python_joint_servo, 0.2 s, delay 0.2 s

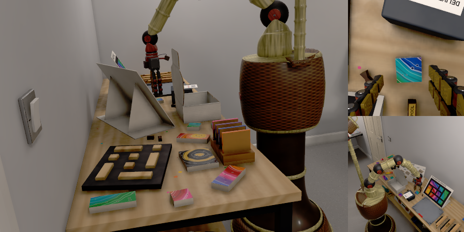R joints 12 36 25 84 0 35 -34, 634 -131 909, -1 0 -100, -37 93 0, 74. Torso joints 324. Base. Camera 420 1651 1307, 7 -95 -29, -100 -5 -8
arm.servo_j([0.213, 0.626, 0.444, 1.470, -0.007, 0.607, -0.587])
arm.gripper.move(0.074)
torso.move(0.324)
base.move(0.000, 0.000, 0.000)

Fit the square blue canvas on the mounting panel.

arm.servo_j([0.210, 0.671, 0.472, 1.458, -0.002, 0.546, -0.593])
arm.gripper.move(0.060)
